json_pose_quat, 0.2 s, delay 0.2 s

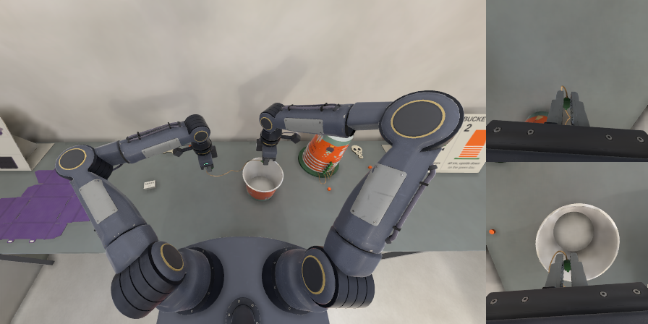R 458 -93 208, 0 0 -100, -100 3 0, 10. L 447 144 173, 0 0 -100, 97 26 0, 10. Base. Head 0 54. Camera 46 0 777, 58 0 -81, 0 -100 0
{"right": {"position": [0.458, -0.093, 0.208], "rotation": [0.002, -0.695, 0.719, -0.001], "gripper": 0.010}, "left": {"position": [0.447, 0.144, 0.173], "rotation": [0.001, 0.608, 0.794, 0.000], "gripper": 0.010}, "base": [0.000, 0.000, 0.000], "head": [-0.002, 0.950]}

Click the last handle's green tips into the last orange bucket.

{"right": {"position": [0.439, -0.109, 0.216], "rotation": [0.000, -0.762, 0.647, 0.001], "gripper": 0.000}, "left": {"position": [0.435, 0.135, 0.199], "rotation": [0.001, 0.727, 0.687, -0.001], "gripper": 0.000}, "head": [-0.001, 0.950]}
